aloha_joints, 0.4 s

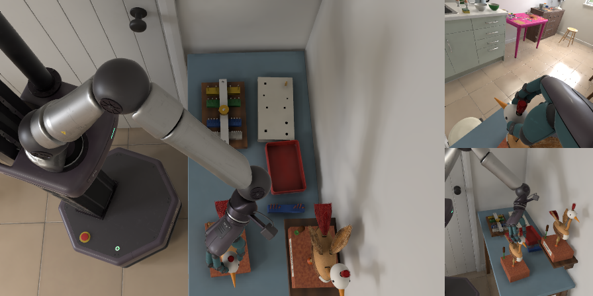R joints -17 43 -20 88 144 -66 -19, 566 -132 1099, 34 -33 -88, -66 -75 3, 28, tips 15 24 124, 24 66 126, 6 68 125, -10 43 56, -22 42 51. Torso joints 814. Base. Camera 569 -197 2178, -10 29 -95, 95 32 0
[-0.295, 0.745, -0.343, 1.538, 2.520, -1.158, -0.330, 0.30, 0.015, 0.024, 0.124, 0.024, 0.066, 0.126, 0.006, 0.068, 0.125, -0.010, 0.043, 0.056, -0.022, 0.042, 0.051, 0.814, 0.000, 0.000, 0.000]

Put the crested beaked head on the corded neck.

[-0.301, 0.744, -0.344, 1.548, 2.519, -1.157, -0.322, 0.14, 0.017, 0.062, 0.108, 0.021, 0.049, 0.120, 0.005, 0.047, 0.116, -0.010, 0.043, 0.056, -0.022, 0.042, 0.051, 0.814, 0.000, 0.000, 0.000]
